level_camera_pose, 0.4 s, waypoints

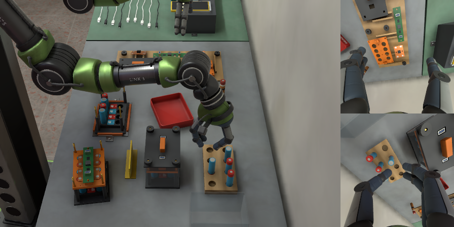R 102 867 805, -8 100 4, -90 -8 42, 23, tips 0 -21 145, 12 19 147, -12 19 147. L 50 831 1364, 0 100 0, 27 0 96, 126, tips 0 75 145, 12 -74 147, -12 -74 147. Base. Camera 1004, 0 69 73, 100 0 0
R525717451492600504410492542023t500500500i500500500m500500500 L513708591500600500527500596126t500500500i500500500m500500500 B500500500

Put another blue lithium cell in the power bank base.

R529731449494600503410493543023t500502500i500498500m500498500 L512708591
